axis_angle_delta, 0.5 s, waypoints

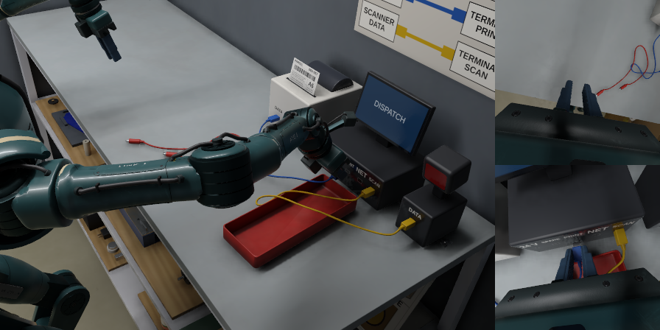R 687 -324 56, 60 -6 -80, -10 -99 0, 16. L 457 265 179, 29 -14 -94, 0 -99 15, 20. Base. Camera -53 -878 754, 52 60 -61, 77 -63 3

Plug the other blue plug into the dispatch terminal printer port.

right position: 1.2 -0.2 0.0; gripper: 0.0
left position: 0.0 0.0 0.0
base: 0.0 0.0 0.0
